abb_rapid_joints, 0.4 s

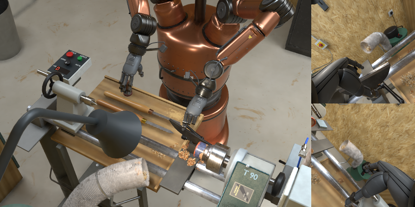R joints -18 38 13 87 117 -45 -117, 572 19 358, 0 0 -100, 100 0 0, 81, tips 13 -10 103, 18 89 104, 3 90 105, -11 90 102. L joints 45 37 45 113 -116 24 90, 554 228 242, 13 -16 -98, -99 -9 -12, 46, tips 13 2 104, 12 -78 106, 5 -37 62, -8 -34 55. Torso joints 131. Camera 1360 607 1370, -55 -35 -76, -50 86 -4
T_ROB_R: MoveAbsJ [-18.3,38.4,13.3,87.4,116.8,-45.1,-116.6], vmax, fine, tool0;
T_ROB_R: g_MoveTo 80.6;
T_ROB_R: Set_thumb [12.5,-10.3,103.3];
T_ROB_R: Set_index [17.8,89.0,104.3];
T_ROB_R: Set_middle [3.3,89.6,105.3];
T_ROB_R: Set_ring [-10.6,89.9,102.2];
T_ROB_L: MoveAbsJ [45.5,36.7,44.9,112.7,-115.8,24.4,89.5], vmax, fine, tool0;
T_ROB_L: g_MoveTo 46.1;
T_ROB_L: Set_thumb [12.6,1.6,104.5];
T_ROB_L: Set_index [12.4,-77.7,106.2];
T_ROB_L: Set_middle [5.3,-36.6,62.0];
T_ROB_L: Set_ring [-8.2,-33.8,55.2];
Set_torso [131.0];

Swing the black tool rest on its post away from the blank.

T_ROB_R: MoveAbsJ [-18.3,38.5,13.3,87.3,116.8,-45.1,-116.7], vmax, fine, tool0;
T_ROB_L: MoveAbsJ [48.5,20.9,44.3,117.6,-93.1,15.5,73.7], vmax, fine, tool0;
T_ROB_L: g_MoveTo 47.9;
T_ROB_L: Set_thumb [12.7,1.9,104.4];
T_ROB_L: Set_index [12.4,-80.1,105.6];
T_ROB_L: Set_middle [5.3,-36.7,61.8];
T_ROB_L: Set_ring [-8.1,-33.8,55.3];
